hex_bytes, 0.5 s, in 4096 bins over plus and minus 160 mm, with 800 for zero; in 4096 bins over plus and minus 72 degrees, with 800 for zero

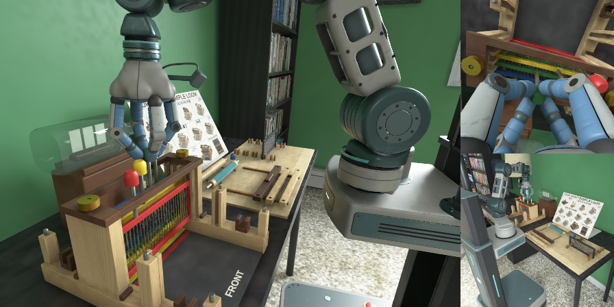R -151 161 466, -3 100 -2, -80 -3 -60, 14, tips 0 -16 156, 17 0 157, 0 17 157, -16 0 157. Base. Camera 388, 1 33 94, 100 -2 0

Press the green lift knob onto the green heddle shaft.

8097FE87E800800800FFF8007F280D8008008008007F27F2800800800800800800
